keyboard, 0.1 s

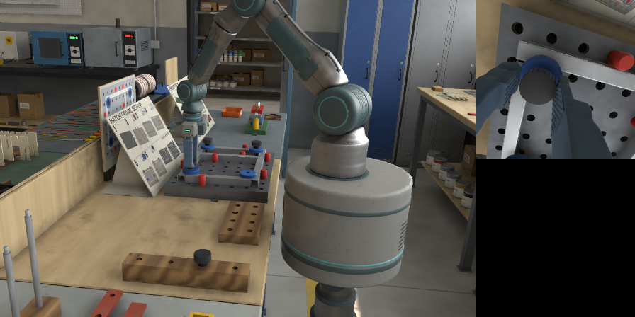R -149 499 1507, -1 100 0, 14 0 99, 43. Base. Camera 598, 1 31 95, 100 -2 0

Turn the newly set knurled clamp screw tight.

> z10
